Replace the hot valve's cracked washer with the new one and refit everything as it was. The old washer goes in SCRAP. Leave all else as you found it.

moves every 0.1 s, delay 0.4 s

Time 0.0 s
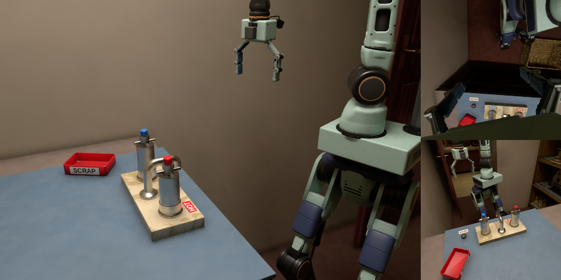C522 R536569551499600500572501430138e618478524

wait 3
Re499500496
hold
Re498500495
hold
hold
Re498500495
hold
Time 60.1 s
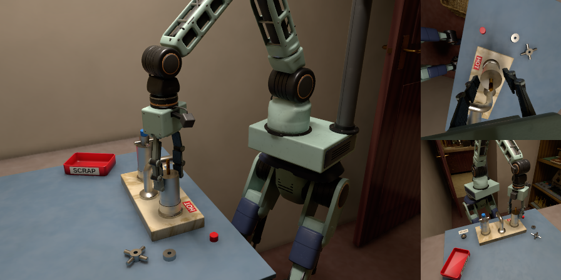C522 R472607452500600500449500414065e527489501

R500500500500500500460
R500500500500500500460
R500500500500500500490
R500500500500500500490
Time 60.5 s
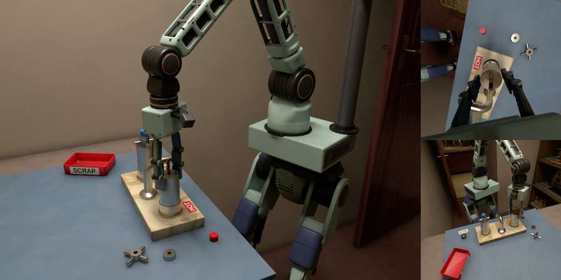C522 R473607452500600500449500414056e527489500

R500500500500500500490
hold
hold
hold
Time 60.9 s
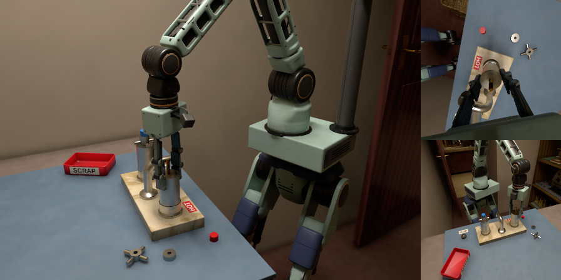C522 R472607452500600500449500414049e527489500

hold
R500485500
R500469500
R500455500
R500449499
R500447499
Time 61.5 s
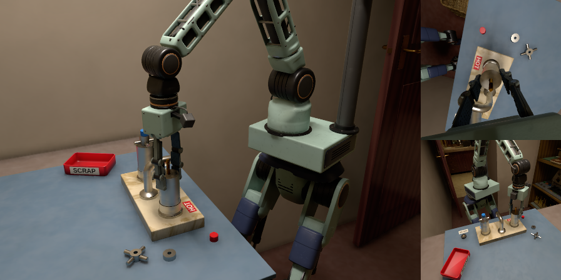C522 R473606452500600500449500414049e527489500

R497451499500501500500
R487467494500508500500
R474484486500516499500
R463504480500519499500
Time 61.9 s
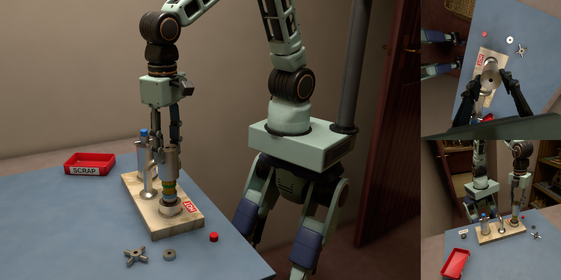C522 R473589452500600500448500414049e533485505

R458519478500519500500
R460532479500520501500
R466540482500520502500
R474547486500519502500
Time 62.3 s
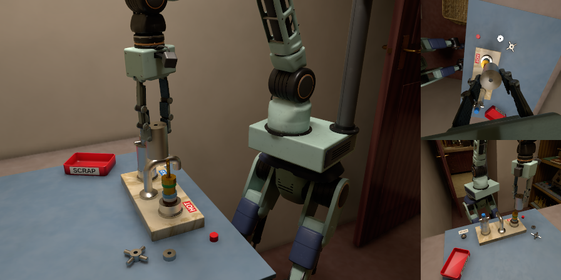C522 R465574448501600500436500424049e532486504

R480551489500519501500
R486554493499520501500
R492554497499518501500
R497549499500512501500
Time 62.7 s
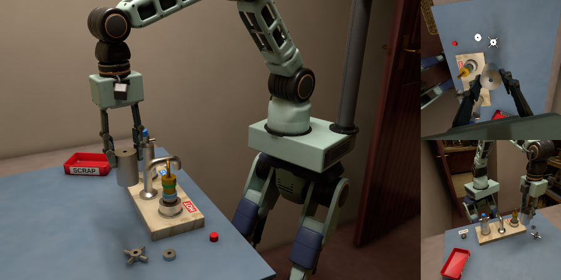C522 R449589439501600501416501446049e518497492

R499542500500506501500
R501529500e493509497
R501516500e495505500
R501506500
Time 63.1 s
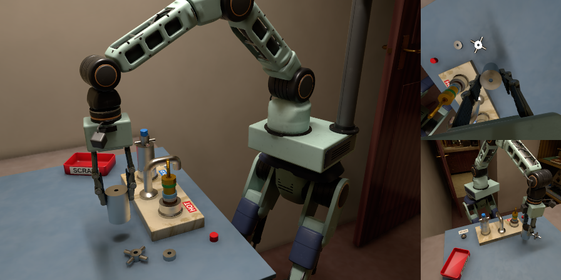C522 R444612436500600500404500471049e510508484

hold
hold
R500502500500501500511
hold
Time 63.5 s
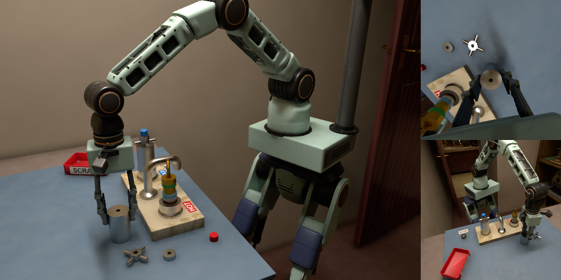C522 R444623436500600500403500474049e507512481

hold
hold
R500493500
R500480500
R502467501500504500490
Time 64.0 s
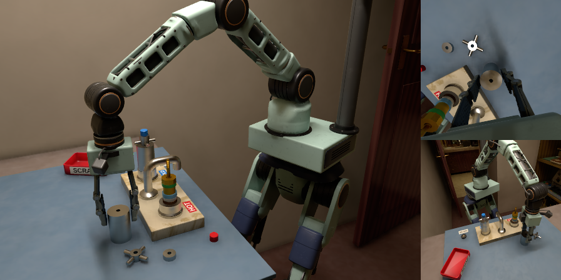C522 R444623436500600500403500475061e507512481

R505457503500512500500
R511454506500518500500
R518456509501519499500
R526460513501520499500
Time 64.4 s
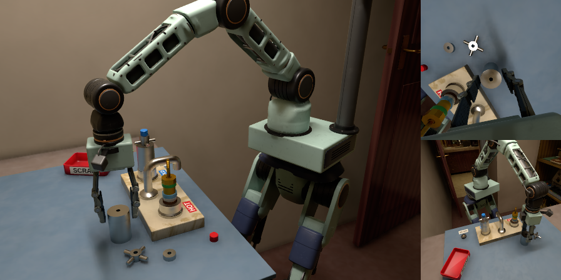C522 R444620436500600500403500475060e508511482

R531466517501520500500
R536472519500519500500
R539479520500519500500
R537488520501519499500
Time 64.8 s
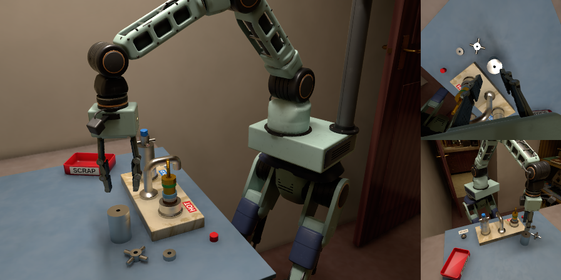C522 R448600439500600500400500497050e516501486

R530497516501519499500
R519503510501515499500
R508502504501507499500
hold
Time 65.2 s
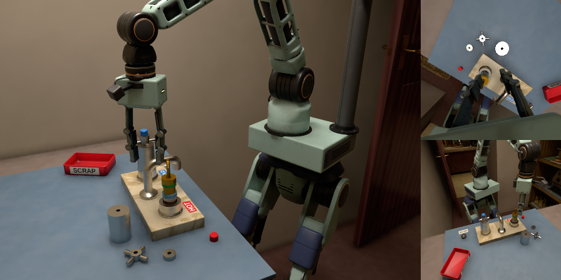C522 R461589446499600499403499524050e532489496

hold
hold
R500510500500506500500
R500522500500512500500
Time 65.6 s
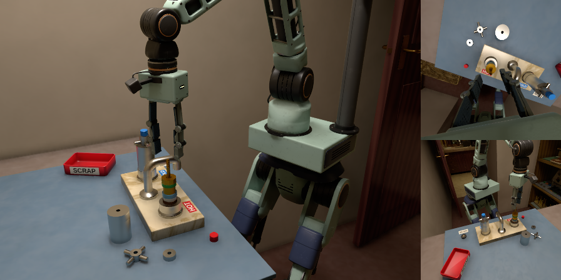C522 R473587452499600500412500547050e538485500

R500532500500513500500
R500535500500513500500
R500528501500510500500
R500518500500507501500
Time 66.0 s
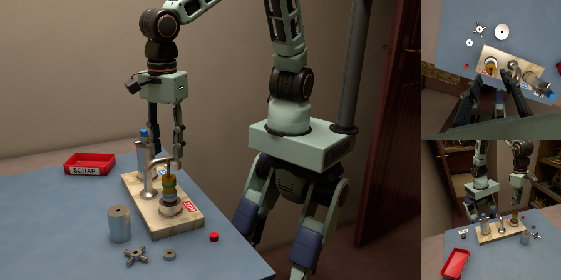C522 R473589452500600500413500550050e538486500

R500509500
hold
hold
R500499500500500500492
